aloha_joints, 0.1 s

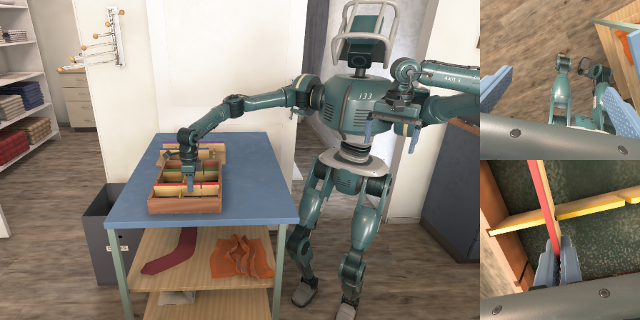R joints 81 42 -90 52 -92 81 59, 588 -392 64, 1 -1 -100, -75 -66 0, 4. L joints 132 54 -104 117 121 -98 62, 356 216 324, 0 0 -100, 0 -100 0, 110. Torso joints 399. Base. Camera 1282 389 650, -72 -56 -41, -62 79 1
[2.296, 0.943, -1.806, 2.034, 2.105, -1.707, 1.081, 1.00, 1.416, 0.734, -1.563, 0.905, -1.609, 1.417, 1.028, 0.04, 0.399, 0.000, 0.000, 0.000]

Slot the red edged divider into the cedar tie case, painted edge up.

[2.296, 0.943, -1.807, 2.034, 2.105, -1.707, 1.081, 1.00, 1.391, 0.721, -1.564, 0.880, -1.611, 1.390, 1.019, 0.00, 0.399, 0.000, 0.000, 0.000]
